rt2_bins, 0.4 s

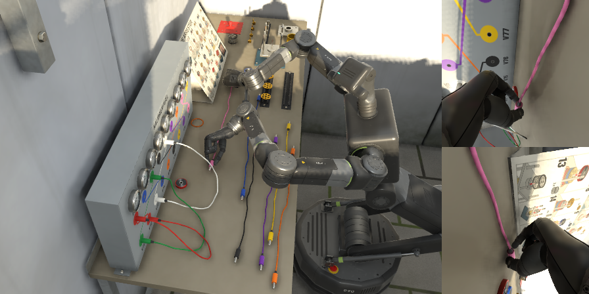R 641 -334 15, 2 -77 -64, 100 -2 5, 8, tips 15 30 124, 15 63 125, 6 43 74, -10 40 66, -21 39 60. L 645 186 33, 5 76 -64, -100 1 -6, 3, tips 14 -34 125, 16 -58 125, 7 -45 62, -10 -43 56, -22 -42 51. Base. Camera 440 1237 1182, 11 -70 -71, -99 -16 0

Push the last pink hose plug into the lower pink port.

0 128 128 126 128 128 128 234 128 130 128 128 127 128 128 128 128 128 128 128 128 128 128 128 128 128 128 128 128 255 128 128 128 128 128 128 128 128 128 128 128 128 128 128 128 128 128 128
